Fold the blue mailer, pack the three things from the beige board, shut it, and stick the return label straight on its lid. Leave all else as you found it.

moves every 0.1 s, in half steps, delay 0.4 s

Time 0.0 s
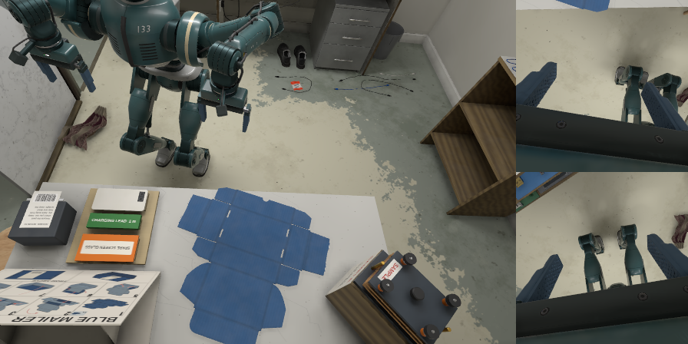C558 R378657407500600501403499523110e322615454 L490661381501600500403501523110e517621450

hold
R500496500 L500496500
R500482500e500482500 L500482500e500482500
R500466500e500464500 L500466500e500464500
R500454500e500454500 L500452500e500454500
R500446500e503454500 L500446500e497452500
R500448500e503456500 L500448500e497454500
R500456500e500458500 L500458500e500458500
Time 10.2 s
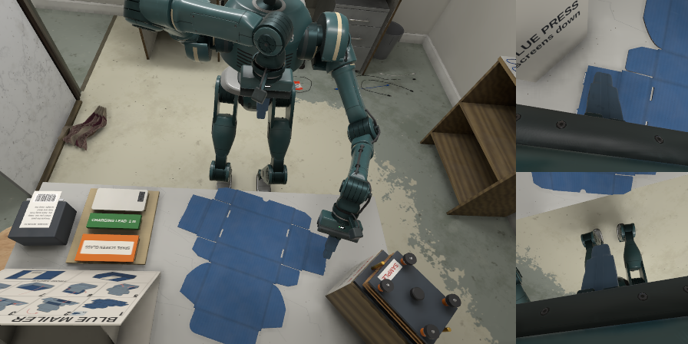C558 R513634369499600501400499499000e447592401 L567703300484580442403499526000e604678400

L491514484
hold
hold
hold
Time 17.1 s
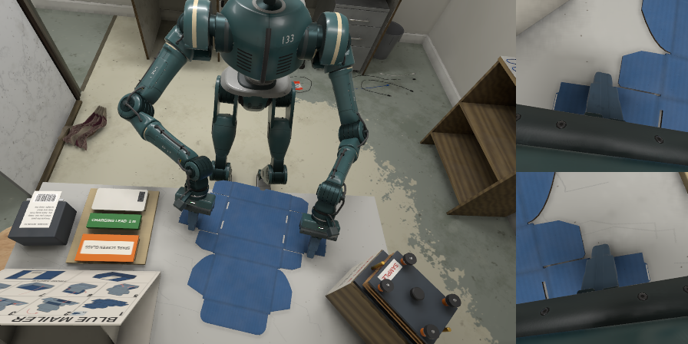C558 R469721325490587451402500518000e420676403 L562721309489578439402500518000e601689407

R506500527501486499500 L510502570510486499500
R506500524501488499500 L508502564510488499500
R506500521500490500500 L505502555508490500500
R504498516501492501500 L504498543507492499500
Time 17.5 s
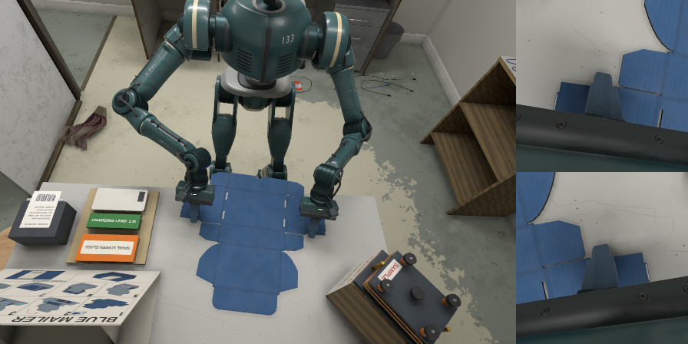C558 R470721331496586450400499508000e415675406 L564721325495583444400500508000e608693414

R501486504 L502486520
R503470497501494501500 L497470506
R517462503511472515500 L481450523501500501500
R531462515523448528500 L461440552
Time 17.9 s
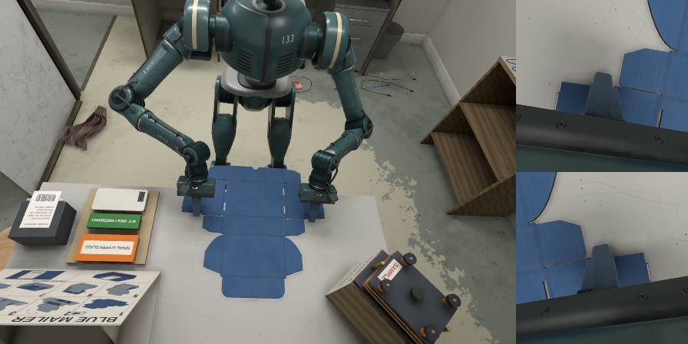C558 R471721337500587450400500499000e412675409 L565721338500586449400500500000e612696420

R542468521527436532500 L448450573
R547474522526434528500 L440466586e479510495
R550482522522436523500 L427486603503500500500
R553490522519436518500 L419500616506500503500
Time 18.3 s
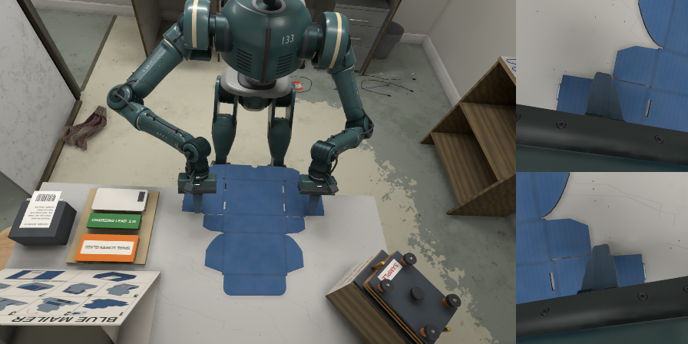C558 R473715337501589455401493484000e412672407 L563713343501587450400500498000e612695419

R557496523515434510500e532482473 L414508621508500506500e450530508
R561502522513434505500 L417512616507500507500e475500485
R567508522514432498500 L430520601504500510500e488496487
R573514522516428491500 L445530581504500513500e490514512
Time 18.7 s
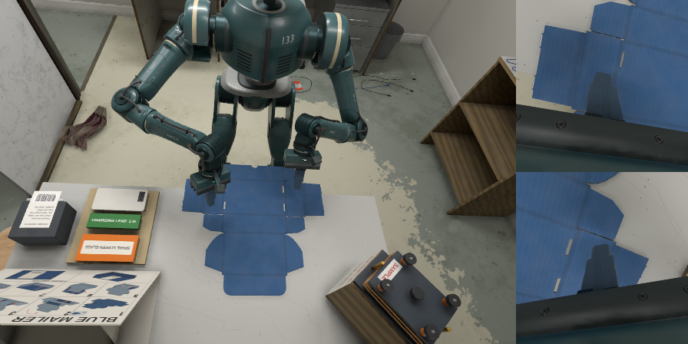C558 R484710342500596471423481439000e419666398 L549707363500587451400499498000e607698419

R578520523518426484500 L455540563502500517500e494528538
R576524523518428478500 L464544550501502518500e507526546
R549516515512454483500 L481530529e510516532
Le504504510
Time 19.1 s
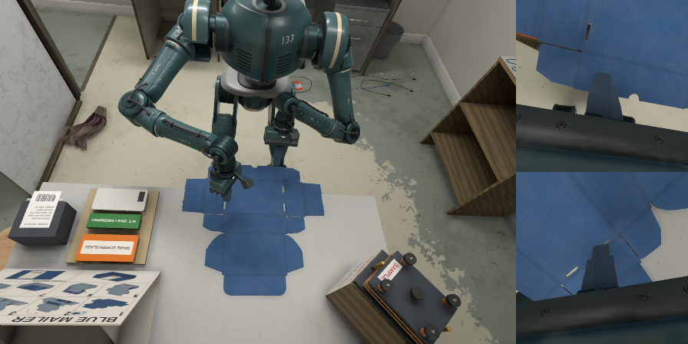C558 R497711347510598484462488408000e426664394 L534710385494588454400492498000e601700418

hold
L500502500
hold
hold
